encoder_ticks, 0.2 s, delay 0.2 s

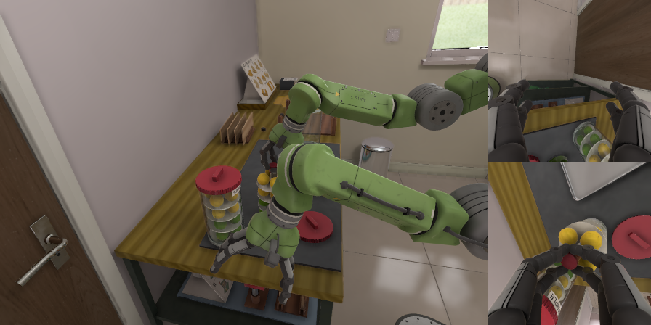R joints -34 41 13 53 136 103 -4, 655 132 204, 40 3 -91, -91 -7 -41, 0, tips 19 -5 145, 18 6 143, -18 9 144, -18 -10 144. L joints 30 -7 43 80 137 112 -44, 503 472 173, 30 30 -91, 85 35 39, 125, tips 19 71 147, 18 -71 147, -18 -70 147, -18 70 147. Torso joints 835. Base. Camera 273 744 632, 55 -67 -50, -80 -59 -8
1658,2512,2193,2654,3594,3225,2007,0,19,-5,145,18,6,143,-18,9,144,-18,-10,144,2388,1968,2539,2962,3605,3327,1546,125,19,71,147,18,-71,147,-18,-70,147,-18,70,147,835,0,0,2048

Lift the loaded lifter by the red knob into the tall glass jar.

1658,2510,2195,2656,3593,3228,2005,0,19,-2,144,18,-8,137,-18,-5,138,-18,5,137,2388,1968,2539,2962,3605,3327,1546,125,19,70,147,18,-71,147,-18,-70,147,-18,71,147,835,0,0,2048
